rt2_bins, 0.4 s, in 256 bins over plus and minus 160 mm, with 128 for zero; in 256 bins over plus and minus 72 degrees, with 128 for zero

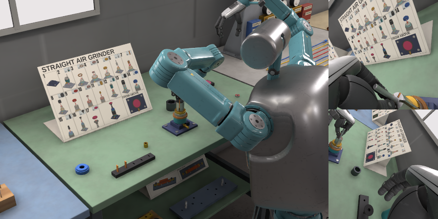R 491 -329 292, 0 0 -100, 70 71 0, 57, tips 15 11 124, 24 82 125, 6 83 125. L 502 48 132, 7 2 -100, -88 -47 -8, 0, tips 15 -38 124, 17 -53 126, 7 -45 63. Base. Camera -268 1244 861, 51 -72 -48, -82 -57 -1

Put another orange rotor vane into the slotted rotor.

0 128 128 128 128 128 128 103 128 128 128 128 128 128 128 128 128 128 128 129 128 128 128 230 128 135 128 127 118 127 128 129 132 128 128 128
